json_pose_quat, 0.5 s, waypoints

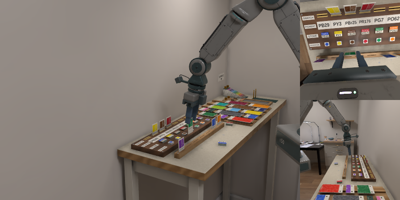R 491 -209 80, 13 -11 -99, -64 -77 0, 39. Base. Camera 756 1027 491, -8 -96 -25, -100 9 -2
{"arm": {"position": [0.491, -0.209, 0.080], "rotation": [0.027, 0.937, -0.337, 0.081], "gripper": 0.039}, "base": [0.000, 0.000, 0.000]}

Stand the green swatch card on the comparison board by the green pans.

{"arm": {"position": [0.508, -0.361, 0.080], "rotation": [0.028, 0.936, -0.342, 0.082], "gripper": 0.035}}
